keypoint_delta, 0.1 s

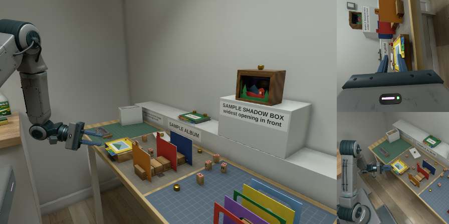R -294 325 774, 97 25 8, -24 96 -17, 26. Base. Camera 408, 0 26 96, 100 2 0

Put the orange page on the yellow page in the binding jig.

R511459492497529498488524490 B500500500
